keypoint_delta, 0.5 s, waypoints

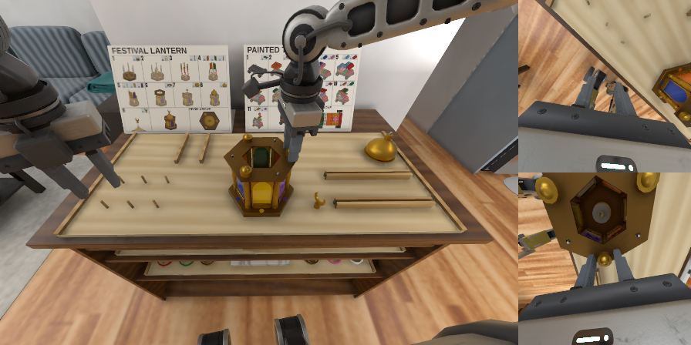R 70 264 326, 0 100 0, -14 0 99, 33. L -263 234 200, 0 100 0, 86 0 51, 36. Base. Head -9 46. Camera 428, 0 72 70, 100 0 0

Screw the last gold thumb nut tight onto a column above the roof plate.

R501502500543499537457499463 L500500500 B500500500
